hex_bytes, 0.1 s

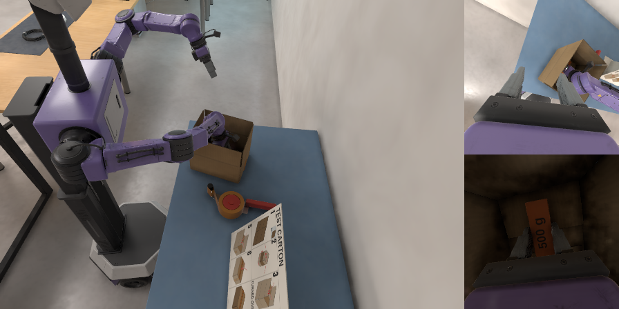R 34 1001 850, 31 94 -11, -32 0 -95, 40. L -47 698 1089, 44 88 -15, 11 -22 -97, 66. Base. Camera 1054, 4 76 65, 100 -6 0

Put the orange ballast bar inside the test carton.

7F0800818800800800AF18008008008008008004B6800800800
